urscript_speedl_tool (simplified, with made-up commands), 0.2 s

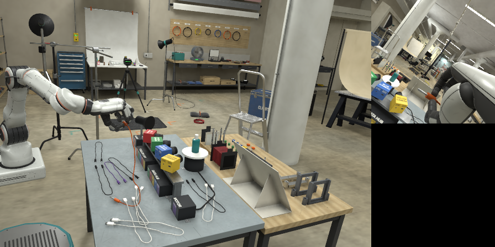R -231 418 1183, 50 81 29, 71 -58 40, 0, tips 25 51 154, 26 81 156, 9 64 89, -14 60 80, -31 59 72. Base. Camera 836, 2 31 95, 100 -8 0

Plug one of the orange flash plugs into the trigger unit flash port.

speedl(in_tool([0.013, 0.176, -0.157, -0.35, -0.23, 0.31]), a=5)
rq_move(254)
set_thumb([0.000, 0.000, 0.000])
set_index([0.000, 0.000, 0.000])
set_middle([0.000, 0.000, 0.000])
set_ring([0.000, 0.000, 0.000])
set_little([0.000, 0.000, 0.000])
set_base([0.000, 0.000, 0.00])
